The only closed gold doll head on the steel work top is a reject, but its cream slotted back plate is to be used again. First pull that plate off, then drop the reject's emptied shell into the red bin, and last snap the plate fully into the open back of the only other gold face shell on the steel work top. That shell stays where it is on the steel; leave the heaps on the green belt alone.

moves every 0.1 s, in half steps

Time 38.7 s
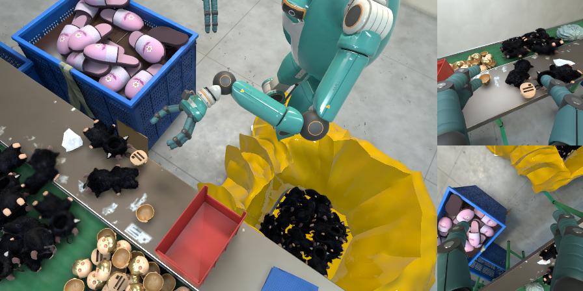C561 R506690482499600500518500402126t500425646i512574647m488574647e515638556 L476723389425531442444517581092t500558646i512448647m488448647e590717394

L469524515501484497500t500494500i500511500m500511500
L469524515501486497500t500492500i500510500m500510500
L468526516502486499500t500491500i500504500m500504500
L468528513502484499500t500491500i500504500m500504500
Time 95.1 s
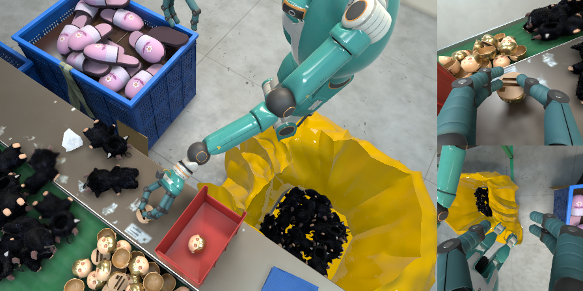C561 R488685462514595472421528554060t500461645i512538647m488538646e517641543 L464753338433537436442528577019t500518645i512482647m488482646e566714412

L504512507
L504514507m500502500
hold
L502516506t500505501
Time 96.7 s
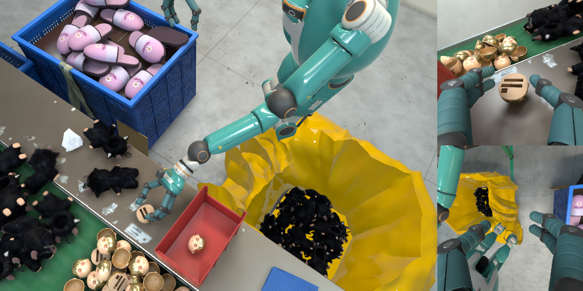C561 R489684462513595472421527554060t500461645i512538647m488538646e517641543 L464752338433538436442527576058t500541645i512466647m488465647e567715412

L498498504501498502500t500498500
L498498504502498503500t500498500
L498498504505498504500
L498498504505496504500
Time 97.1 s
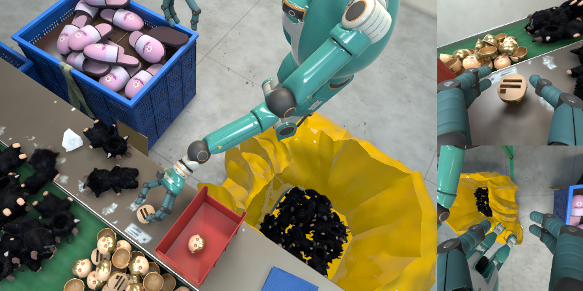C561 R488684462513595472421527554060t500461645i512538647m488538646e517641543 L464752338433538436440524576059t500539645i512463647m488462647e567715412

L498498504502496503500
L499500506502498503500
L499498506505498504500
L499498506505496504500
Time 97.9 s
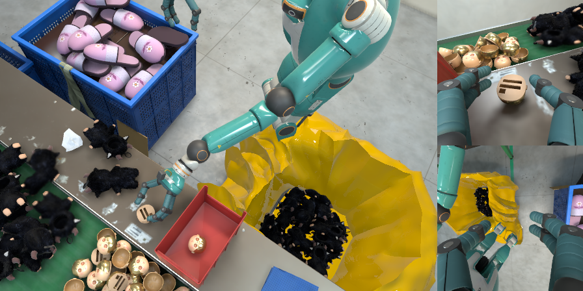C561 R488684462514595472421528554060t500461645i512538647m488538646e517641543 L464752337434538435436517575059t500539645i512463647m488462647e566715413

L499500506
hold
hold
L498502504
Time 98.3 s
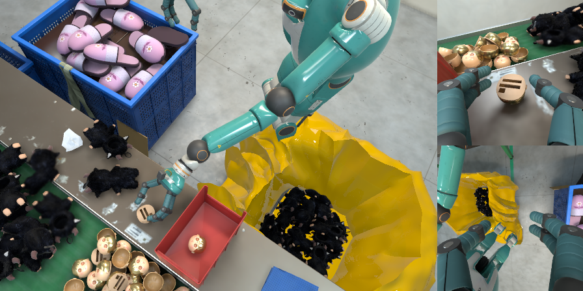C561 R488684462514595472421528554060t500461645i512538647m488538646e517641543 L464752338434538435436517575059t500539645i512463647m488462647e566715413

L499508506
L499510506
L499510506
L496506505
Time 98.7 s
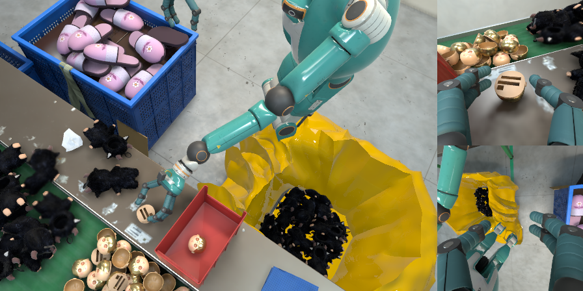C561 R488685462514595472421528554060t500461645i512538647m488538646e517641543 L464754338434538435436517575059t500539645i512463647m488462647e565715414

L498504504
hold
hold
Lt500496500i500504500m500504500
Lt500495500i500505500m500505500
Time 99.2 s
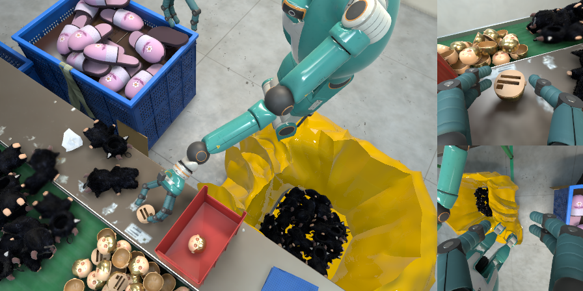C561 R488685462514595472421528554060t500461645i512538647m488538646e517641543 L464755338434538435436517575056t500537645i512465647m488464647e565714414

Lt500495500i500505500m500505500
Lt500495500i500505500m500505500
Lt500498500i500502500m500502500
Lt500494499i500505499m500505499
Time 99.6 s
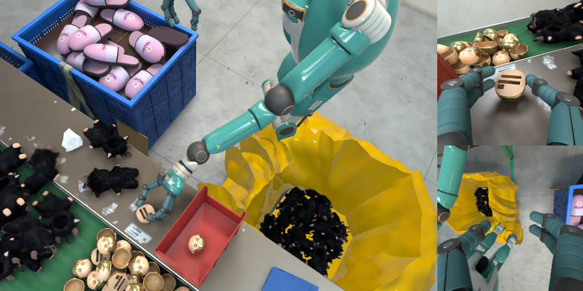C561 R488685462514595472421528554060t500461645i512538647m488538646e517641543 L464755338434538435436517575047t500533645i512469647m488468647e565714414

Lt500498500i500501500m500501500
Lt500496499i500503499m500504499
Lt500493499i500505499m500507499
Lt500492498
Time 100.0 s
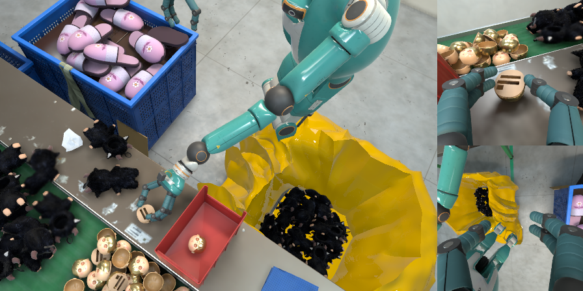C561 R488685462514595472421528554060t500461645i512538647m488538646e517641543 L464754338434538435436517575041t500529645i512474646m488469646e565714414

Lt500492499i500505500m500509499
Lm500506499
Lt500498500i500501500
L499498506m500505499
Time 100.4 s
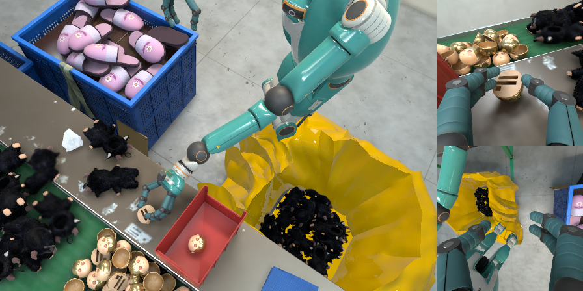C561 R488685462514595472421528554060t500461645i512538647m488538646e517641543 L464754338434538435436517575035t500526645i512477646m488471646e565714414

L499496506t500499500i500499500
L498494504t500500501i500498501m500504500
L498492504m500503500
hold
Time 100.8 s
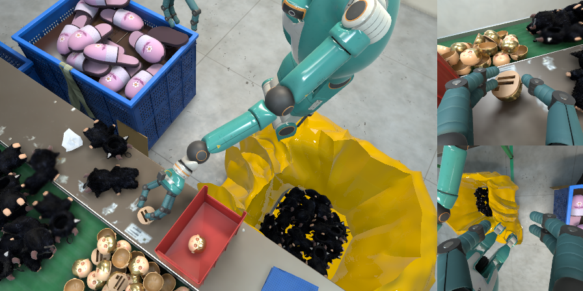C561 R488685462514595472421528554060t500461645i512538647m488538646e517641543 L464754338434538435436517575035t500526646i512475646m488473646e565715414

Lt500504500i500495500m500498500
Li500495500m500497500
hold
hold
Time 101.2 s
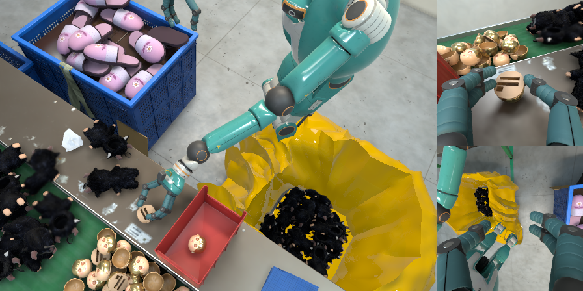C561 R488685462514595472421528554060t500461645i512538647m488538646e517641543 L464754338434538435436517575042t500530646i512471646m488471647e565715414

hold
hold
hold
Lt500506500i500494500m500494500
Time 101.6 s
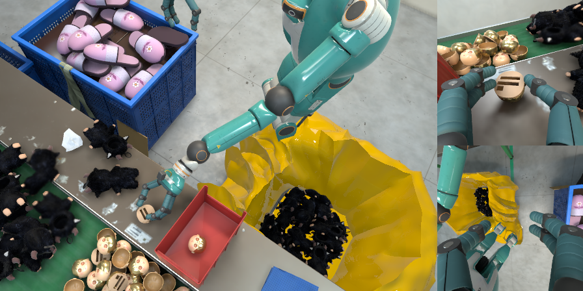C561 R488685462514595472421528554060t500461645i512538647m488538646e517641543 L464754338434538435436517575043t500531646i512470646m488470647e565715414

Lt500508500i500492500m500492500
hold
hold
hold
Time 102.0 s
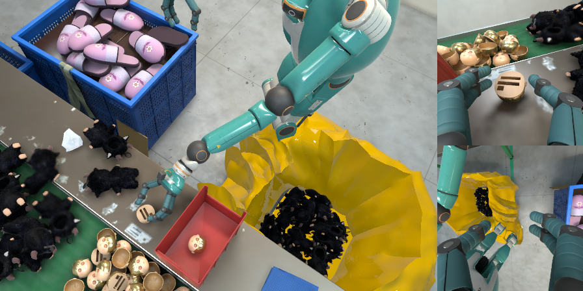C561 R488685462514595472421528554060t500461645i512538647m488538646e517641543 L464754338434538435436517575058t500538646i512463646m488463647e565715414

hold
hold
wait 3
L498492504
L496486505500500500500t500499500i500501500m500501500
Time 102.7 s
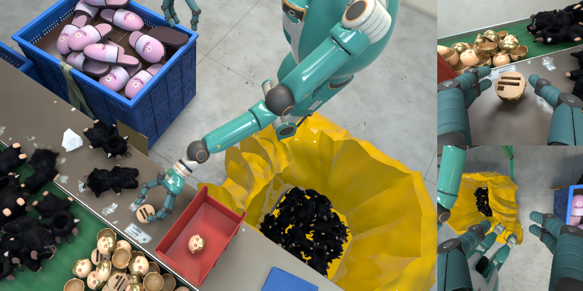C561 R488685462514595472421528554060t500461645i512538647m488538646e517641543 L464753338434538435436517575058t500538646i512463646m488463647e565715414

L493488507503500501500t500494499i500504500m500504500
L490490511506500501500t500497500i500503500m500503500
L486492516508500502500t500491499i500507499m500507499
L484494520510500501500t500479495i500516497m500517497
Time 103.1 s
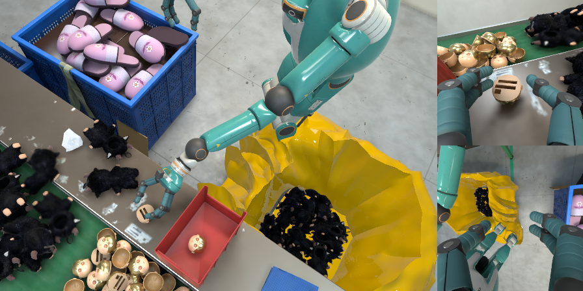C561 R488685462514595472421528554060t500461645i512538647m488538646e517641543 L462751339434540436436513575049t500533645i512466646m488467646e565714414

L483496518510500501500t500499500i500501500m500501500
L485496517508500502500t500490498i500509499m500509499
L489498512507500500500t500507503i500498502m500497502
L492500510504500500500
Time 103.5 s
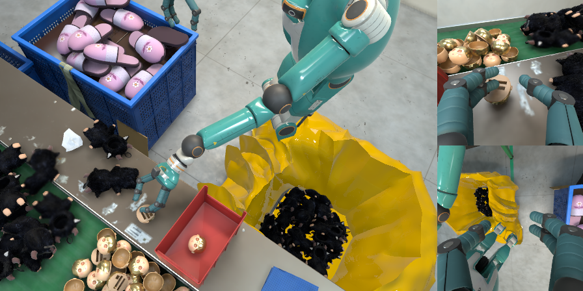C561 R488685462514595472421528554060t500461645i512538647m488538646e517641543 L460751342434544439436508576030t500523644i512475646m488475646e563712414

Lt500506502
hold
Li500499500
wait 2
L497500507
L495502508
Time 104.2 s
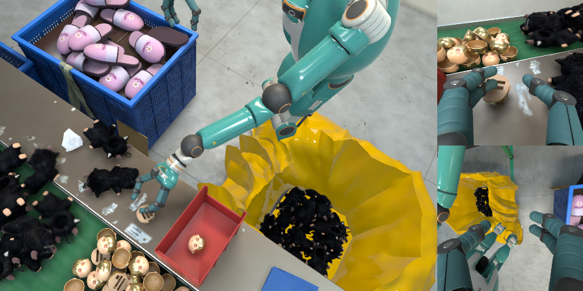C561 R488685462514595472421528554060t500461645i512538647m488538646e517641543 L459751343434544440436507576039t500528646i512472647m488472647e562712414

L497504507
L499506506
L500508504
L502506506
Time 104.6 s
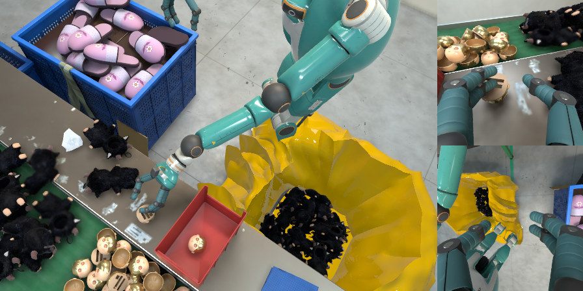C561 R488684462514595472421528554060t500461645i512538647m488538646e517641543 L459752343433544440436507576039t500528646i512472647m488472647e562712415

L502510506
L502514506
L503516505502500499500m500500499
hold
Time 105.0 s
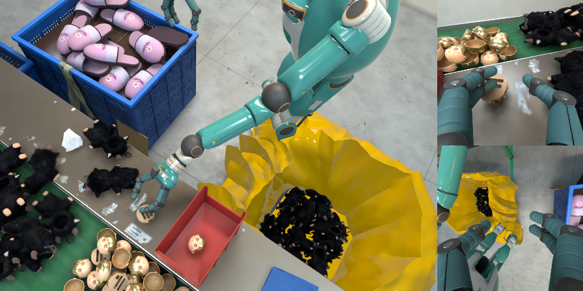C561 R488685462514595472421528554060t500461645i512538647m488538646e517641543 L459753343433543439436508576040t500528646i512472647m488471647e562712415

Lm500501500
L504516507
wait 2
L506518506m500502501
L506522506
L506524506
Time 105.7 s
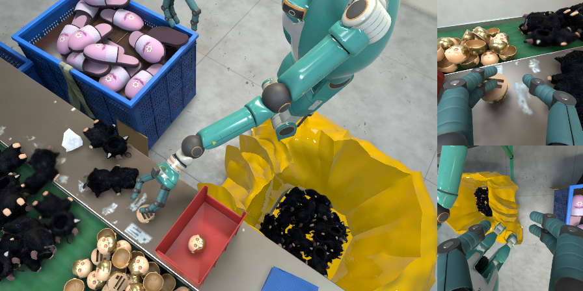C561 R489685462514595472421528554060t500461645i512538647m488538646e517641543 L459753343433542439436508576039t500528646i512472647m488472646e562712415

L507526507
L507528507m500501500
hold
L509528506
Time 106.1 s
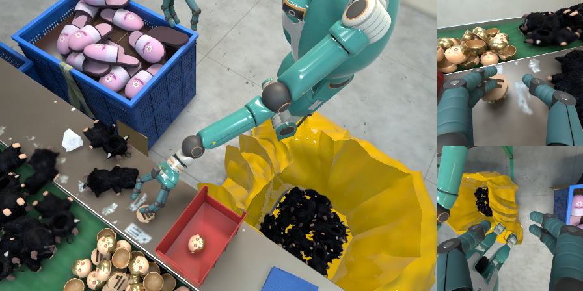C561 R488685462514595472421528554060t500461645i512538647m488538646e517641543 L459753343432541439436508576039t500528646i512472647m488472646e562712415

hold
hold
L509532506
L510534508
L512538507m500501501
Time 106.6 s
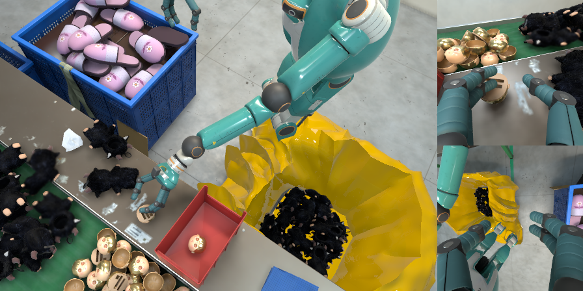C561 R488685462514595472421528554060t500461645i512538647m488538646e517641543 L459753343432541439436509576039t500528646i512472647m488472646e562712415

L513542508
L513546508
L514548507
L515550509
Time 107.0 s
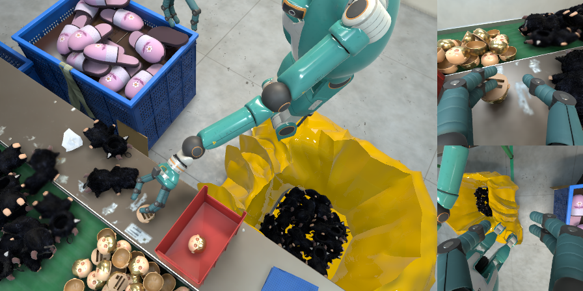C561 R488685462514595472421528554060t500461645i512538647m488538646e517641543 L459753343432540438436510576039t500528646i512472647m488472646e562712415

L515552509
Lm500501502
hold
hold
L512542507
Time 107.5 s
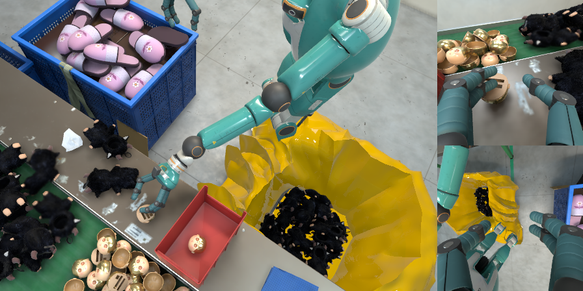C561 R489685462514595472421528554060t500461645i512538647m488538646e517641543 L459753343432539438436510576039t500528646i512472647m488472646e562712415

L509530506m500500502
L506520506
L503510505m500500501
L500502504
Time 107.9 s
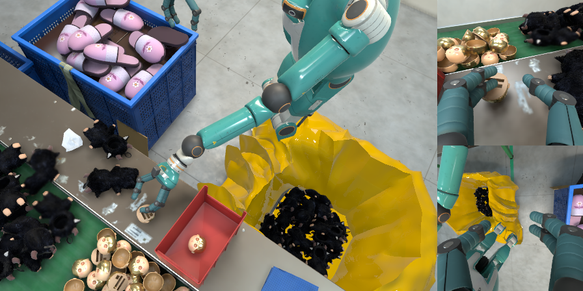C561 R489685462514595472421528554060t500461645i512538647m488538646e516641543 L459753343433542439436509576039t500528646i512472647m488473648e562713415

L498496504
L497492502
L497488502t500502500i500498500m500498499
L498490501
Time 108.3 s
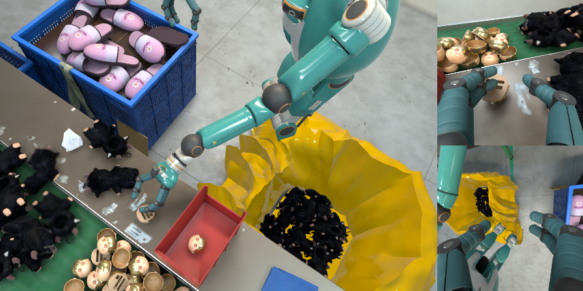C561 R489684462513595472421527554060t500461645i512538647m488538646e517641543 L459751343433544440436507576040t500529646i512472647m488472648e562713415

L503498498497500499500t500503500i500498500m500497499
L507500493493500497500t500504500i500497500m500496500
L511502491492500495500i500497500m500497500
L512502490492500495500t500505500i500495500m500495500
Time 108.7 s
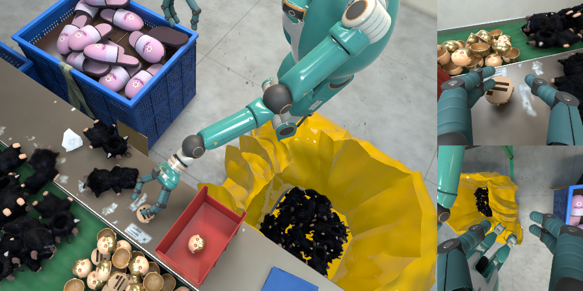C561 R489684462513595472421527554060t500461645i512538647m488538646e517641543 L461750341434543438436510576047t500533646i512469647m488468647e563713414

L512504490492500495500t500503500m500497500
L511504491492500495500t500505500i500495500m500495500
L510506493493500497500
L508508497496500498500
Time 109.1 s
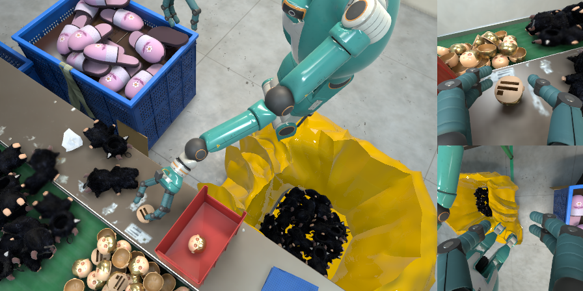C561 R488684462513595472421527554060t500461645i512538647m488538646e517641543 L463751338435541436436516575057t500538646i512464647m488464647e565714413

L503506501
L499504503497500499500
hold
hold
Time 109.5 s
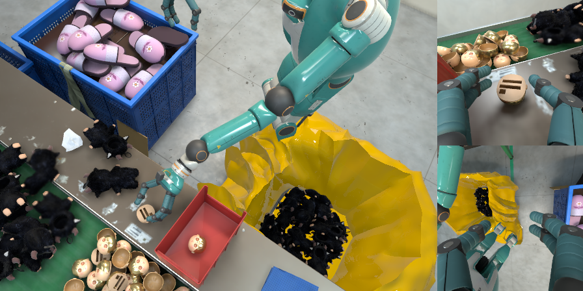C561 R488684462513595472421527554060t500461645i512538647m488538646e517641543 L464752337435540436436517575058t500539646i512463647m488463647e565714413

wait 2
L500500504
L500502504
hold
L499500506
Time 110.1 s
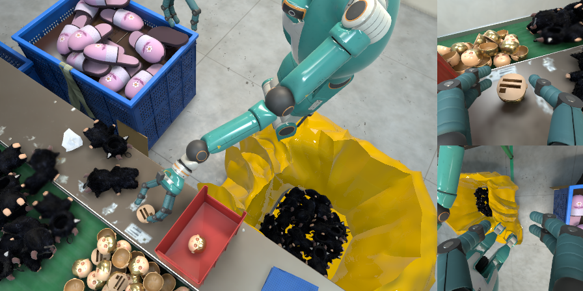C561 R488684462513595472421527554060t500461645i512538647m488538646e517641543 L464752337435540436436517575058t500539646i512463647m488463647e565714413

hold
hold
L499506506
L499512506
L499512506
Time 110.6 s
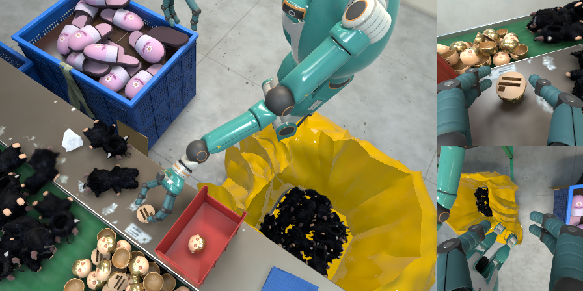C561 R488684462514595472421527554060t500461645i512538647m488538646e517641543 L464754338435540436436517575058t500539646i512463647m488463647e565714413

L499510506
L497508507
hold
L498500504
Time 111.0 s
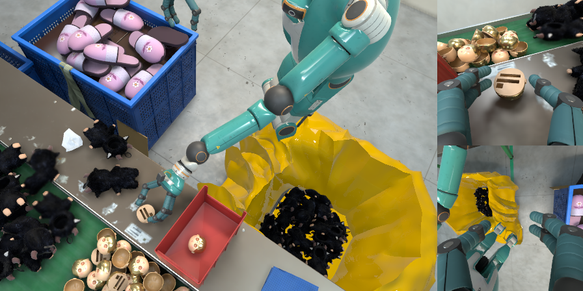C561 R488684462514595472421527554060t500461645i512538647m488538646e517641543 L464755338435540436436517575058t500539646i512463647m488463647e564714414

hold
Lt500495500i500505500m500505500
hold
Lt500495500i500505500m500505500
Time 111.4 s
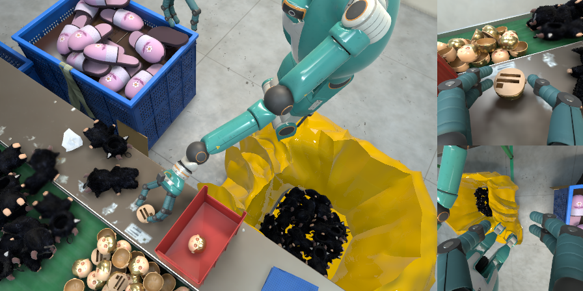C561 R488684462514595472421528554060t500461645i512538647m488538646e517641543 L464756338435540436436517575052t500535646i512466647m488466647e564713414

Li500502500m500502500
Lt500495499i500504499m500504499
Lt500491498i500506499m500507499
Lt500490497i500507498m500508498
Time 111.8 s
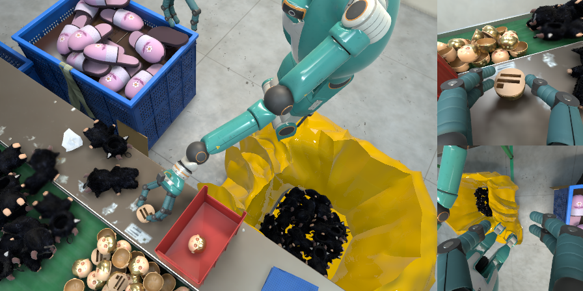C561 R488684462514595472421528554060t500461645i512538647m488538646e517641543 L464756338435540436436517575045t500531645i512471646m488468647e564713414

Lt500492498i500505499m500508498
Lt500491498i500505499m500511498
Lt500493499i500503500
Lt500494499i500501500m500509499
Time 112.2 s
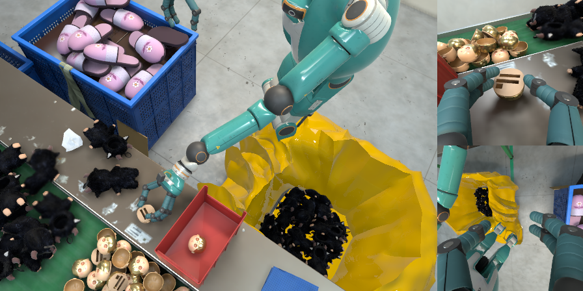C561 R488685462514595472421528554060t500461645i512538647m488538646e517641543 L464756338435540436436517575040t500529645i512477645m488467647e564713414

Lt500496500i500499501m500508499
Lt500497500i500497501m500507499
L498496504t500498500i500497501m500506499
L498494504t500498500i500497501
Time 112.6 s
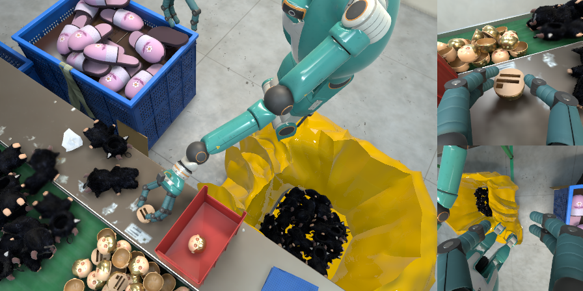C561 R488685462514595472421528554060t500461645i512538647m488538646e517641543 L464756338435540436436517575042t500531645i512475646m488467647e564713414

L498492504t500499499i500497500m500505499
L498492504t500499500m500504500
hold
Lt500495499i500501500m500506499
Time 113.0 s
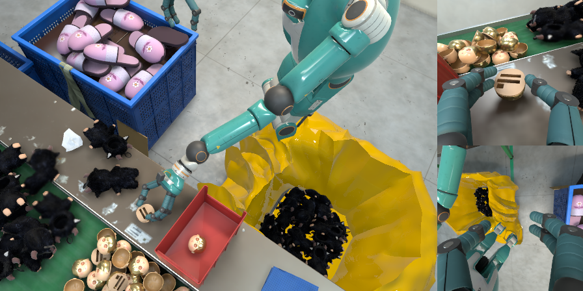C561 R488685462514595472421528554060t500461645i512538647m488538646e517641543 L464755338435540436436517575045t500532646i512472646m488468647e564714414

Lt500492498i500504499m500509498
Lt500492498
Lt500493499i500502500m500507499
Lt500496499i500499500m500506499
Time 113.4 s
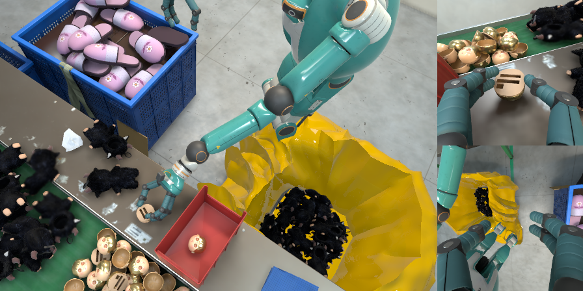C561 R488685462514595472421528554060t500461645i512538647m488538646e517641543 L464755338435540436436517575042t500530645i512475646m488468647e564714414

L499496503t500497500i500498501m500505500
Lt500498500i500498501
Lt500498500i500498501
Lt500498500i500498500m500504499
hold
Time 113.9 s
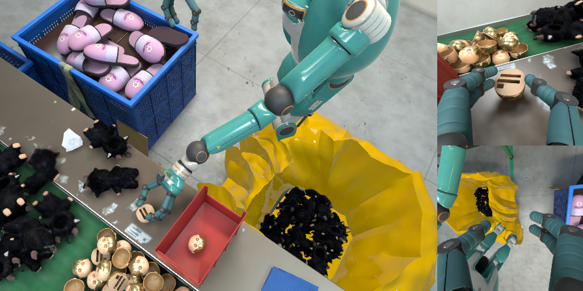C561 R488685462514595472421528554060t500461645i512538647m488538646e517641543 L464754338435540436436517575044t500532646i512473647m488468647e565714414

Lt500498500
L498500504
L499502506
L499502506t500498499
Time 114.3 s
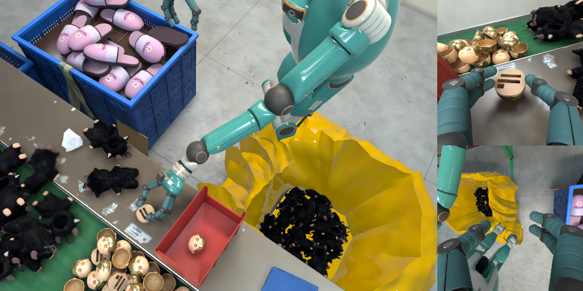C561 R488685462514595472421528554060t500461645i512538647m488538646e517641543 L464755338435540436436517575045t500532646i512472646m488468647e564714414

L498502504
L496500505
Lt500495499i500502500m500505499
Lt500491498i500504499m500508498
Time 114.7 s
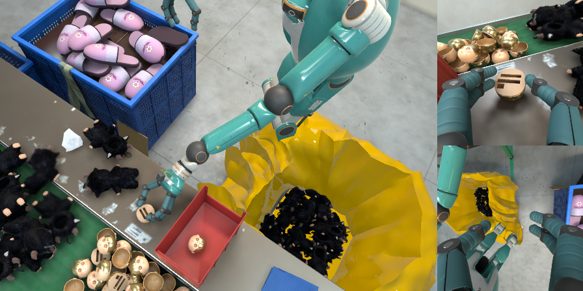C561 R488685462514595472421528554060t500461645i512538647m488538646e517641543 L464755338435540436436517575044t500532646i512472646m488468647e564713414

Lt500490498i500505499m500509498
Lt500493499i500503500m500507499
Lt500499500i500499501m500503500
Lt500502500i500496501m500499500
